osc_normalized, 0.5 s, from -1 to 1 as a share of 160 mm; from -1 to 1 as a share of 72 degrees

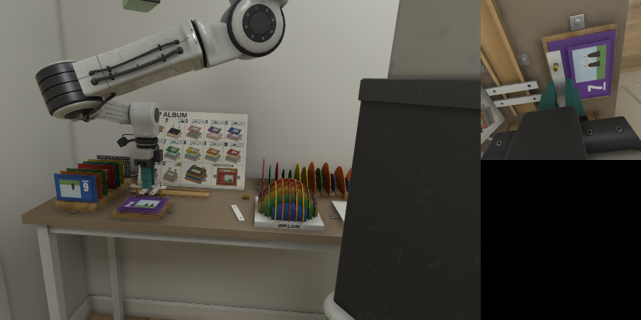R 712 132 46, 0 0 -100, -84 55 0, 17. Base. Camera -217 330 372, 84 -49 -25, -49 -87 4

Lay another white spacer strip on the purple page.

[-0.001, -0.002, -0.078, 0.000, 0.000, 0.000, 0.79, 0.000, 0.000, 0.000]
